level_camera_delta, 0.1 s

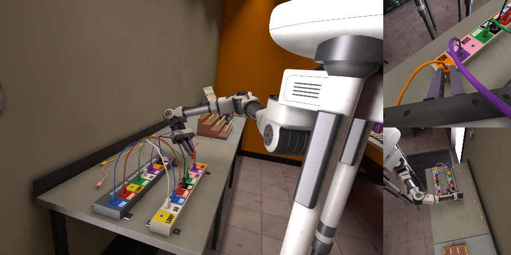R 30 368 871, 52 61 -60, -75 -1 -66, 12. Base. Camera 449, 2 27 96, 100 -8 0

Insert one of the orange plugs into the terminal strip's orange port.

R500500500500500500497 B500500500
